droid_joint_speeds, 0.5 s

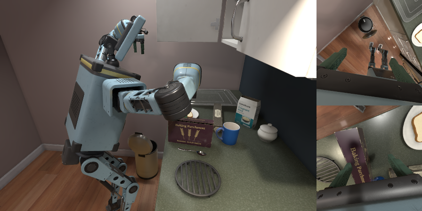R joints 17 106 24 130 -67 92 -89, 334 -372 1079, 0 0 -100, 73 69 0, 92. L joints 166 44 -98 92 -50 115 -125, 394 252 1306, 0 0 -100, 0 -100 0, 110. Torso joints 429. Camera -198 -950 1475, 48 77 -42, 84 -54 -2

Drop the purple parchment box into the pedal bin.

[0.02, -0.10, -0.09, 0.04, -0.15, 0.04, -0.01, 0.38, 0.00, -0.01, 0.00, -0.02, 0.00, 0.00, -0.01, 0.00, -0.001]
